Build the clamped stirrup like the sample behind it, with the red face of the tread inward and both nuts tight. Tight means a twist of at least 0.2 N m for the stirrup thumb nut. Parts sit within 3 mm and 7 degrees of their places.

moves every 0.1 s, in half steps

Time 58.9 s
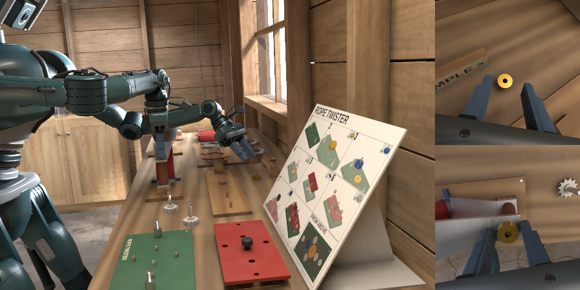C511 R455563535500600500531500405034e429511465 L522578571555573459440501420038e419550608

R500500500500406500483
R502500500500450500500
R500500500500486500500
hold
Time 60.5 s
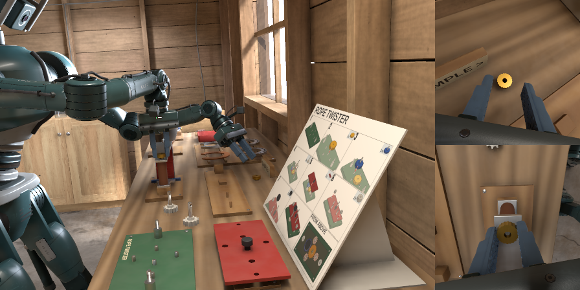C511 R455563535500600500402500481025e429513465 L522578570555573459440500420038e419550608

R500500502500612500500
R500500502500612500500
R500500502500612500500e498508500
R500500502500612500500
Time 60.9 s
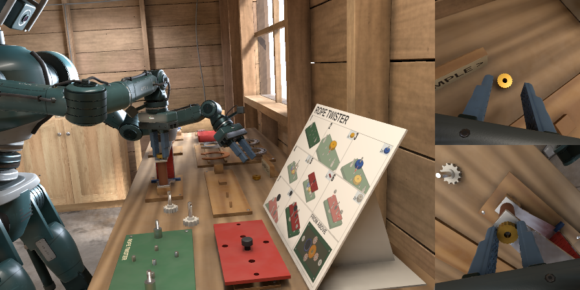C511 R455563535500600500422500562025e429516466 L522578571555573459440501420038e419550608

R500500502500612500500
R500500502500612500500e499508502
R500500502500612500500
R500500502500612500500
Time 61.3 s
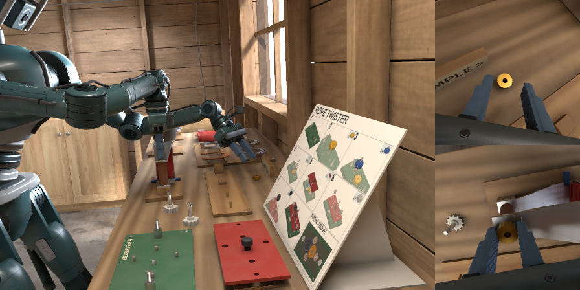C511 R455563535500600500495500600025e428518466 L522578571555573459440501420038e419550608

R500500502500612500500
R500500502500612500500e499508502
R500500502500612500500
R500500502500612500500
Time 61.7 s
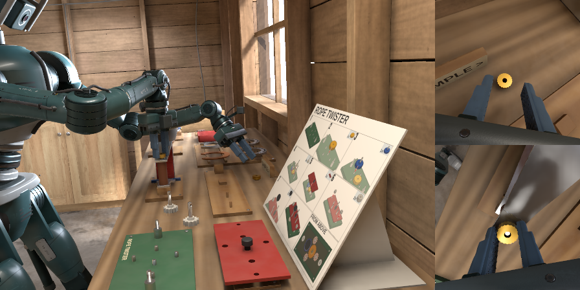C511 R455563535500600500573500569025e428521467 L522578570555573459440500420038e419550608

R500500502500594500500
R500500502500550500500
R500500502500514500500
hold
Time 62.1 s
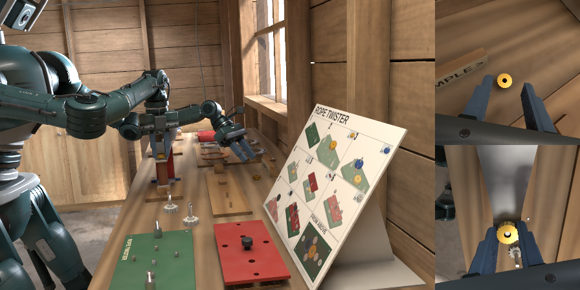C511 R455563535500600500595500531025e427523467 L522578570555573459440500420038e419550608

hold
R500500500500500500510
hold
hold
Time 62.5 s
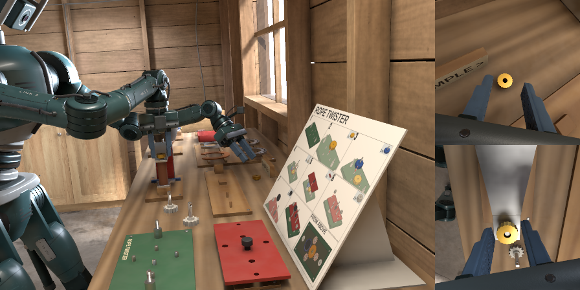C511 R455563535500600500595500531035e427523467 L522578571555573459440500420038e419550608

hold
R500500500500480500500
R500500502500438500500
R500500500500402500500e505480497
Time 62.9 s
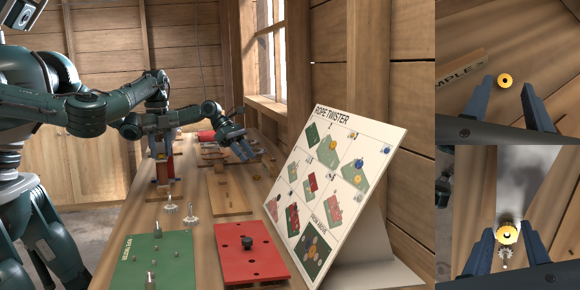C511 R455563536500600500581500559035e427522467 L522578571555573459440500420038e419550608

R500500500500390500500
R500500500500388500500
R500500500500388500500
R500500500500388502500
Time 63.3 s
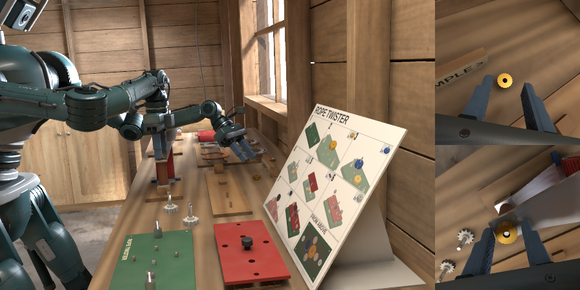C511 R455563536500600500508500600035e428519466 L522578571555573459440500420038e419550608

R500500500500388502500
R500500500500388500500e503480497
R500500500502388500500
R500498500502388500500
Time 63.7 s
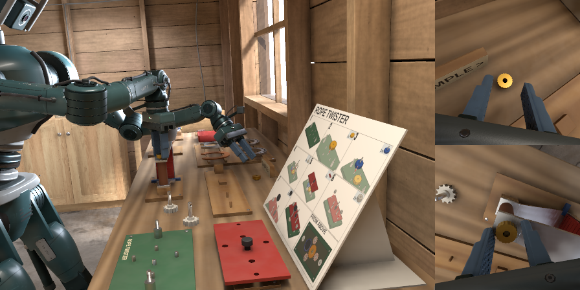C511 R455563536500600500430500571035e429516466 L522578571555573459440500420038e419550608

R500500500500388500500
R502500500500388500500
R500500500500388500500
R500500500500388500500e501486498
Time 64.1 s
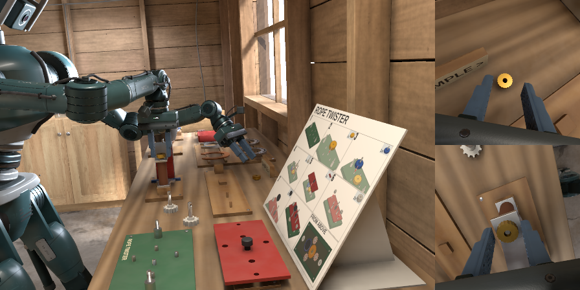C511 R455563536500600500400500493035e429514466 L522578571555573459440500420038e419550608

R500500500500388500500
R502500500502388500500
R500500500502390500500
R500500500500388500500
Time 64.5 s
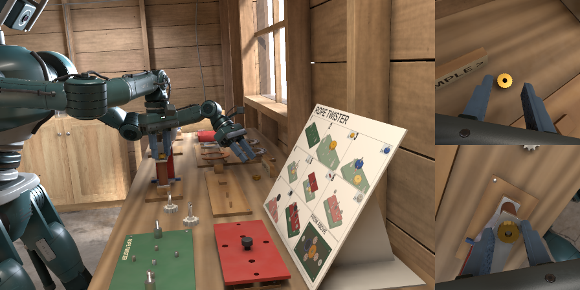C511 R455563536500600500439500420035e429513465 L522578570555573459440500420038e419550608

R500500500500388500500e502486501
R500500500500388500500
R500498498502388500500
R500500500502388500500
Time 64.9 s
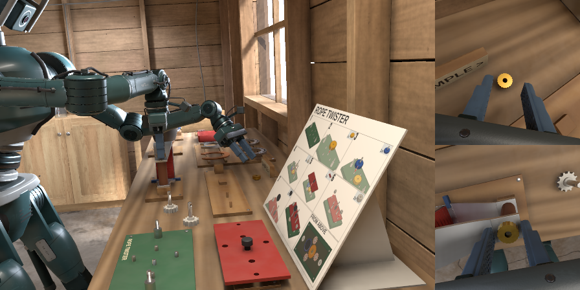C511 R455563535500600500521500402035e429511465 L522578571555573459440500420038e419551608

R500502500500388500500
R500500500500404500482e500492500
R500500500500450500500
R500500500
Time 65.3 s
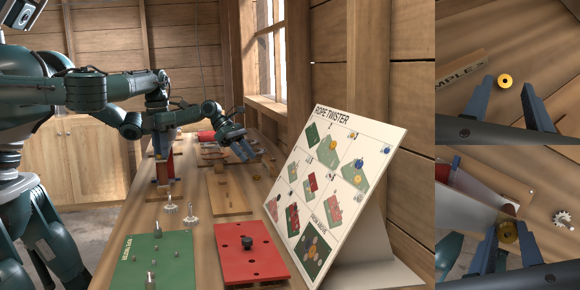C511 R455563535500600500569500428025e430510465 L522578571555573459440501420038e419550608

hold
hold
hold
R500502500500518500500
R500502500500562500500
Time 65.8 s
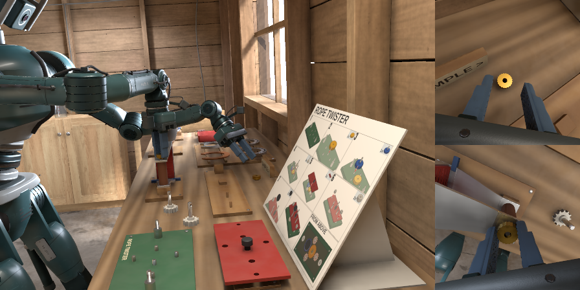C511 R455563535500600500565500424025e430510465 L522578570555573459440500420038e419550608

R500502500500598500500
R498502500500612500500e500504500
R498502500500612500500
R499502502500612500500
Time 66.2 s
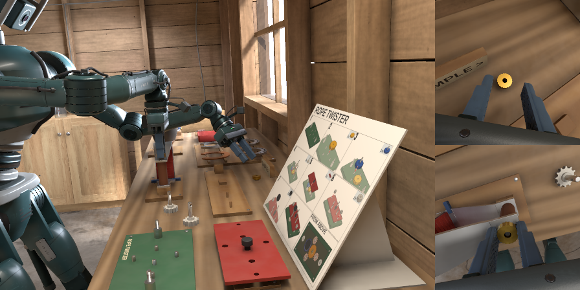C511 R455563535500600500492500400025e429511465 L522578570555573459440500420038e419550608

R499502502500614500500
R499502502500614500500e500502502
R499502502500612500500
R499502502500614502500
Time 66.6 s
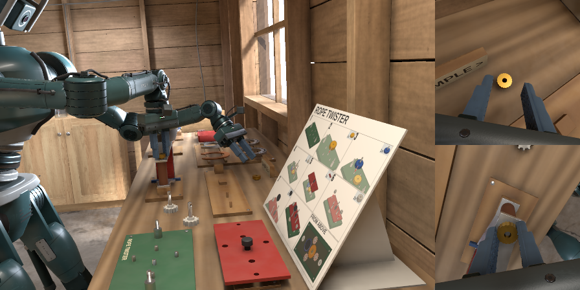C511 R455563535501600500419500441025e429512465 L522578570555573459440500420038e419551608

R499502504500614502500
R499502504500612500500
R501502504500612500500
R501502504500612500500e499506502
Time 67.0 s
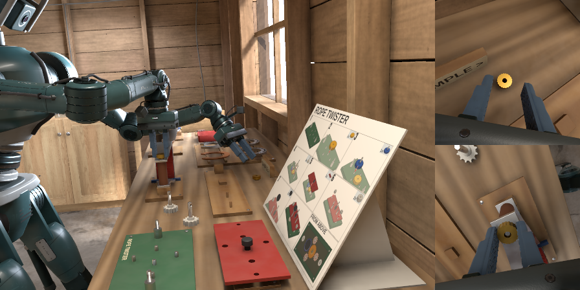C511 R455563535500600499403500523025e429515466 L522578570555573459440501420038e419551608

R501502504502614500500
R501502504502612500500
R501502504500612500500
R501502504500614500500e499508502
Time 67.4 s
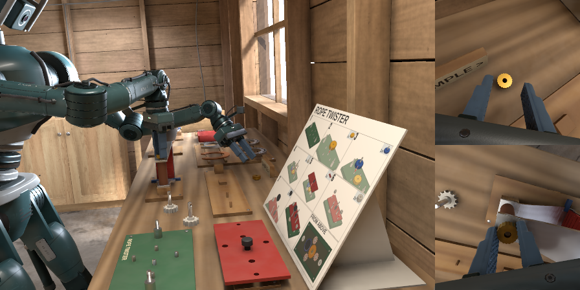C511 R455563535500600499454500589025e429517466 L522578570555573459440501420038e419550608

R501502504500614500500
R502502501500612500500
R502502501500612498500
R502502501500614498500
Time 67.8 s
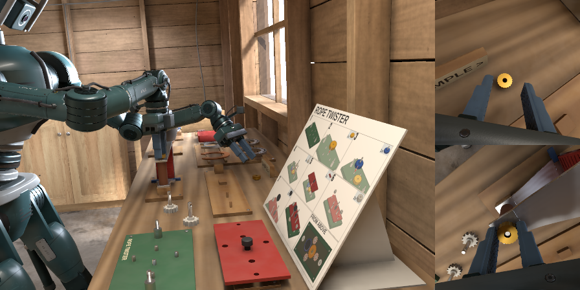C511 R455563535500600500537500593025e428519467 L521578571555573459440500420038e419550608

R502502501500614500500e497512503
R502502501500612500500
R500502502500594500500
R500500502500552500500
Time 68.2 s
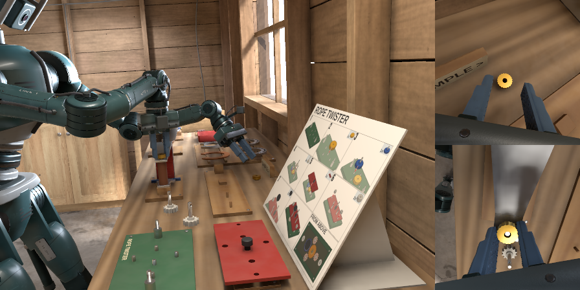C511 R455563535500600500592500538025e427522467 L522578571555573459440500420038e419550608

hold
R502500500500504500500
hold
L505508497
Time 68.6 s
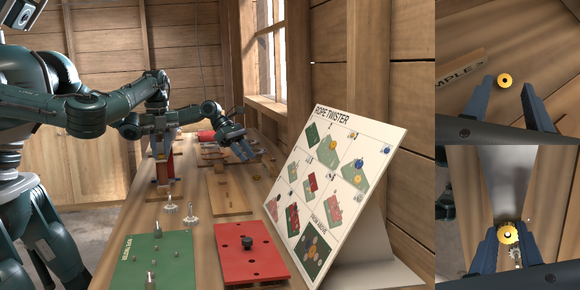C511 R455563536500600500595500532025e427523467 L522578571555573459440500420038e419550608

L517528487
L526542481
L522542482
L515538488
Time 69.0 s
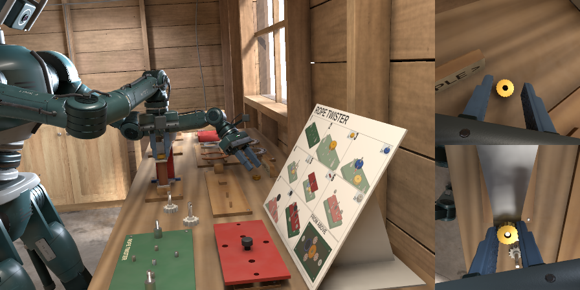C511 R455563536500600500595500532025e427523467 L526586567554573459439500420038e422549602

L511534493
L507526496
L504516499
hold
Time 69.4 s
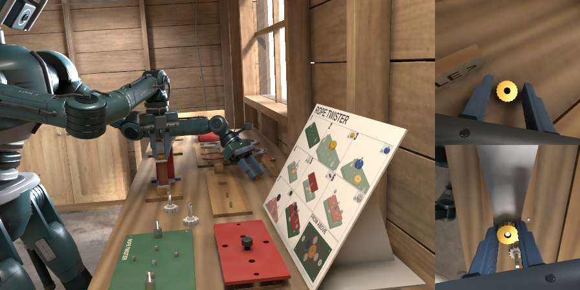C511 R455563536500600500595500532025e427523467 L527591566555573459439500420038e423548599

hold
L500500500500500500462
hold
hold
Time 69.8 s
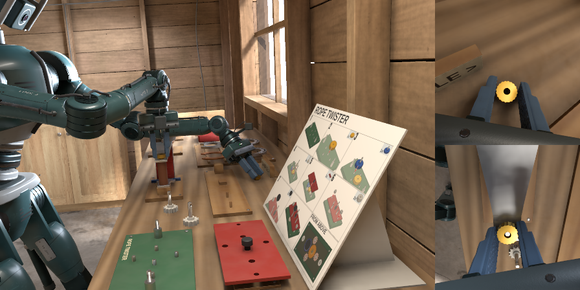C511 R455563536500600500595500532025e427523467 L527591566555573459439500420026e423549599

hold
hold
hold
R502500500500502500517 L500476500
R502496500 L500448500
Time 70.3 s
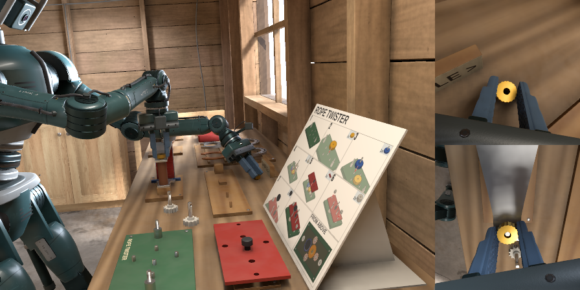C511 R455563535500600500595500531029e427523467 L527590566554573459439500420025e423548600

R500472500 L500428500
R501446496499500496500e510454491 L492420500500502500500
R509436471502502485500e510440456 L466420504500510500500
R520438439503506472518 L436426508500520500500e477506555
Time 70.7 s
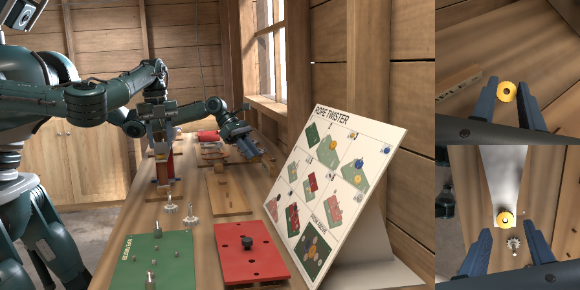C511 R456553533505600501595495530042e429515463 L524573567553573458437501422025e423547605

R531452410505510462500 L409442508498528500500e461512566
R537466392508510457500 L393456510498534500500
R537472384508510459500 L389464511500536500500
R535472384509510461500 L387466512500536502500
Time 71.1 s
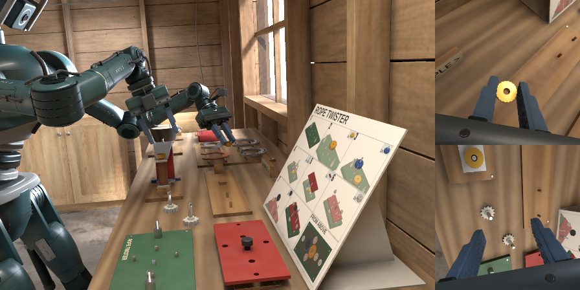C511 R463544510536593504591464522060e422512438 L502562569543573446421501439025e413551619

R535470384508510465500 L386464512500538502500
R532472389507510471500 L386464512498538500500
R525478411505508480500e442494426 L386466512498536500500
R516486440503504487500 L386466514500536500500
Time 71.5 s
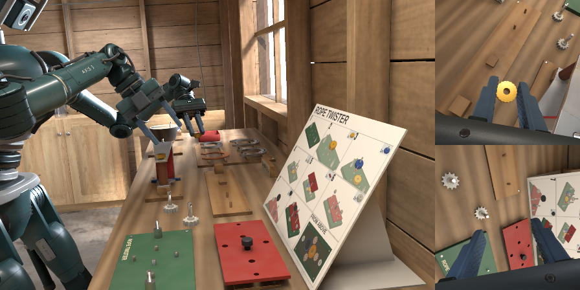C511 R469538486556583506582444514060e408512418 L477554572527573437408501462025e402551631

R509492471 L387470516500536500500
R504498491500502498500 L390478515499534502500
R501502498500502500500 L414490511499528502500
R500502500 L442500506498520500500
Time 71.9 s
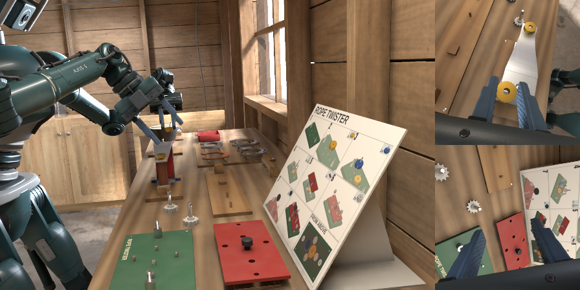C511 R470537483559581506580441512060e405512415 L455549576511573433401501485025e392550639

L469502502500510500500
L492500502500504500500
L500500500
hold
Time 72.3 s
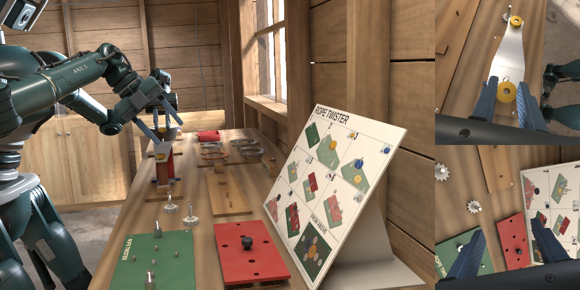C511 R470538483558581506580441512060e406512415 L451549576507573432401501490025e389550640

L500502498
L500506485
L501510473
L503512470
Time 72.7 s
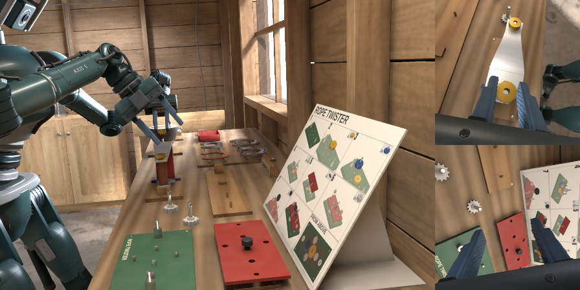C511 R470538483558581506580441512060e406512415 L451551573507573432401501490025e390551639

L504512474
L502512483
L500512494
L500512500
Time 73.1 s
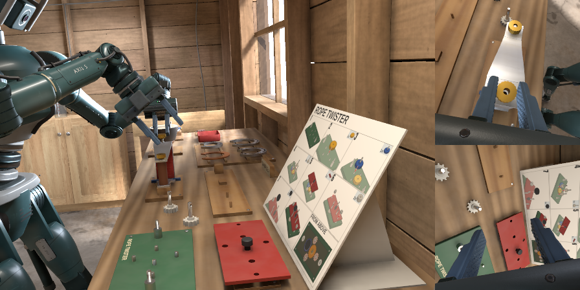C511 R470538483558581506580441512060e406512415 L451553569507573432401501490025e391552637

L500510502
L500506500
hold
hold
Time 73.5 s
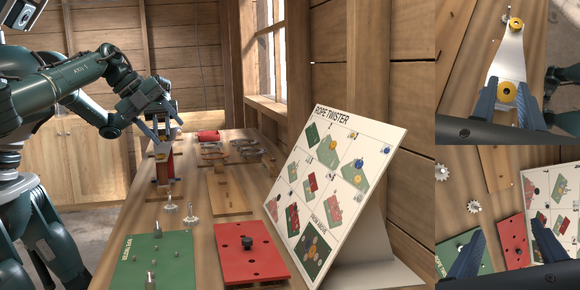C511 R470538483558581506580441512060e406512415 L451555569507573432401501490025e390553637

hold
L500502500
L500506500500500500513
hold
hold
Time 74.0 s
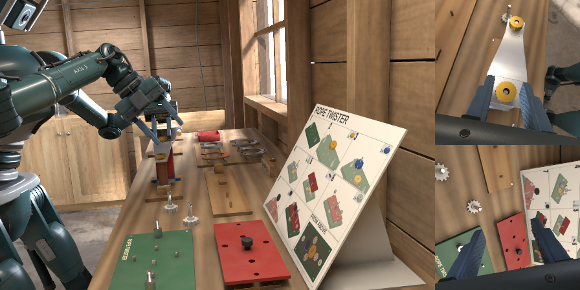C511 R470538483558581506580441512060e406512415 L451555569507573432401501490038e390553637

hold
L500500500502500501500
L500502500511502501500
L499504502519506503500
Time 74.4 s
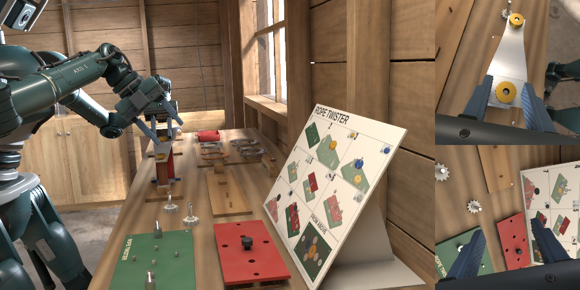C511 R470538483558581506580441512060e406512415 L451556569506577436400500491038e391552637

L499504502528508503500
L500504502533508502500
L498504500535510501500e548460500
L499504502535512501500e547446507
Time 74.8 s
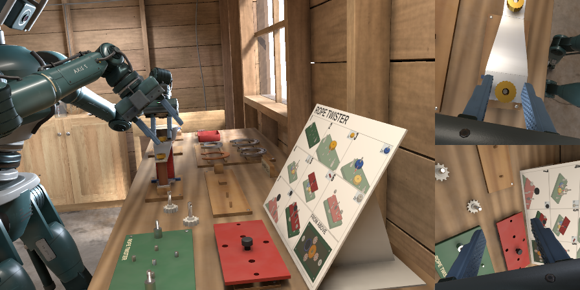C511 R470537482559581506580441512060e406512415 L451557569501590457400500498038e401546637

L499504504537510501500e547444505
L499504502537510499500e547448497
L501502504535510499500e546450493
L501502504535510499500e543454489
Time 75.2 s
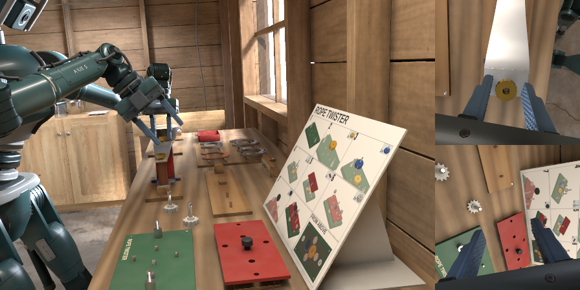C511 R470538483558581506580441512060e406512415 L451557570499599484400500506038e411534636

L501502504532510498500e538458486
L500500502526508498500e530466486
L498500500514504499500
L500500500
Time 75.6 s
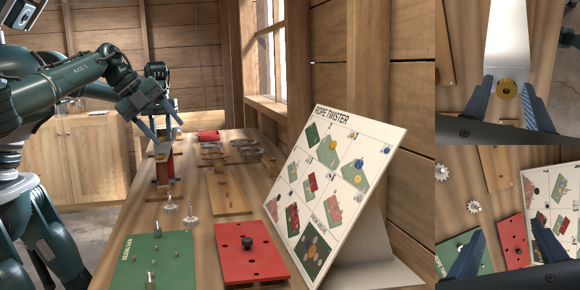C511 R470538483559581506580441512060e406512415 L451557571500600500401500510038e417527633

hold
L500500500500500500479
hold
Le501488504
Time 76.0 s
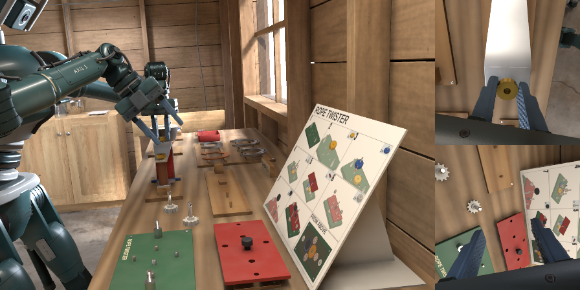C511 R470538483558581506580441512060e406512415 L451557571500600500401500510026e418527633

hold
hold
L498500500500500500492
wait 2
L498500500500548500500e503462512
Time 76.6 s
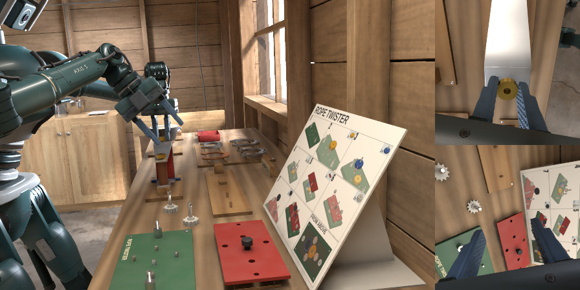C511 R470538483558581506580441512060e406512415 L451557571500600500401500515025e418525634

L498502500500596500500e502452516
L498502500500610500500
L500502500500610500500
L500502500500612500500
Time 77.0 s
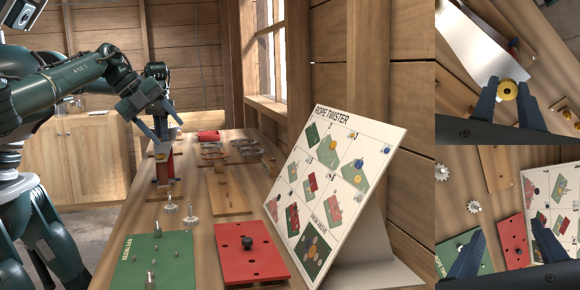C511 R470537483559581506580441512060e406512415 L451557571500600500445500584025e418519636

L500502500500612500500e499492504
L500502500498612499500
L500502500498612499500
L502502500500612500500
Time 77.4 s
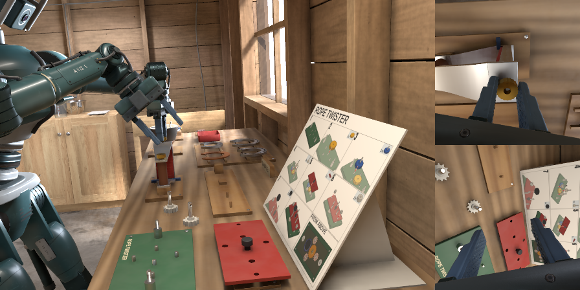C511 R470538483559581506580441512060e406512415 L451558571500600500528500596025e418518637

L502502500500612500500
L501502498498610499500
L501502498498610499500e499490504
L501502498500614498500
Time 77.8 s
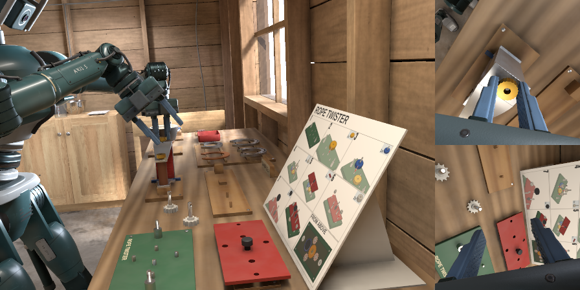C511 R470538483558581506580441512060e406512415 L451558572500600500590500543025e418516637

L501502498500612498500
L501502498498612500500
L501502496498612500500
L501502496500612498500
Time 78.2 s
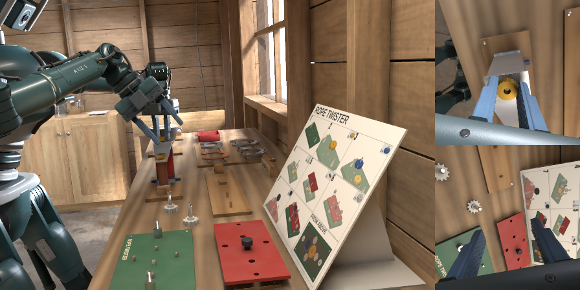C511 R470537483558581506580441512060e406512415 L452558572500600500592500460025e418516637

L499502496500612498500
L499502496498614499500e500494500
L499502496498614500500
L499502496498612500500
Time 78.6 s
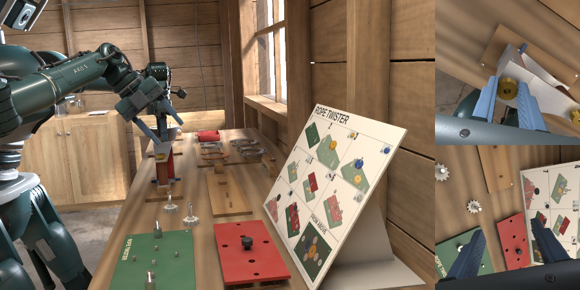C511 R470537483559581506580441512060e406512415 L452558571500600501529501404025e418515637

L499502496498612499500
L499502496498612499500
L497502497498604500500e500490502
L497502497498564500500
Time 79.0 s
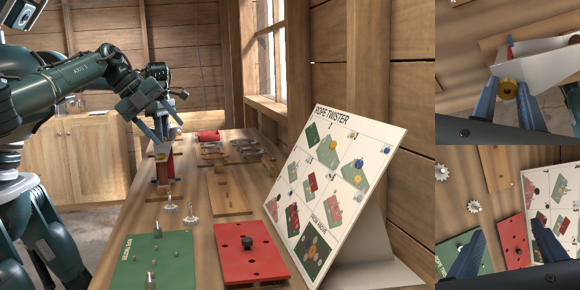C511 R470538483558581506580441512060e406512415 L452558571500600500454501411025e418514637

L498502499498524500500
hold
hold
L498500499500498500510
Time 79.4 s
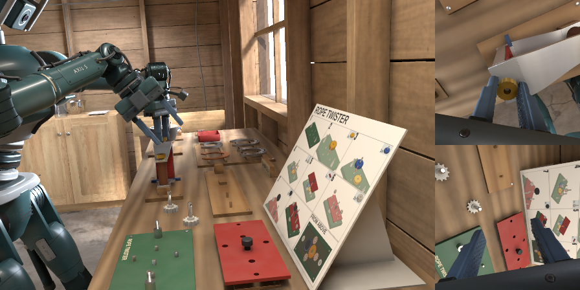C511 R470538483558581506580441512060e406512415 L452558571500600500450500414025e418513637

hold
hold
L502500500498500500500
L502500500498492500500
